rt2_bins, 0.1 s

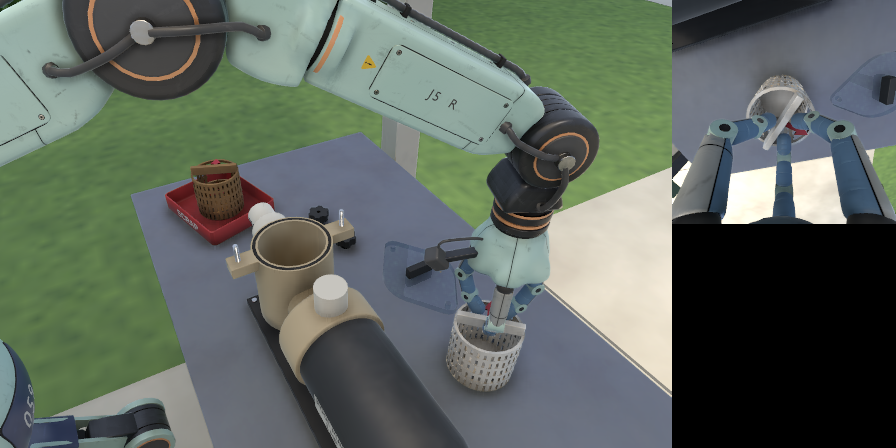R 594 -212 766, -1 1 -100, 69 72 0, 20, tips 0 -19 146, 15 9 146, -15 9 146. Base. Camera 242 -492 1248, 34 70 -63, 89 -45 -2

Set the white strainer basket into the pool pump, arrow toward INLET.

0 128 128 128 128 128 128 231 128 134 126 122 124 126 135 125 126 128 128 128
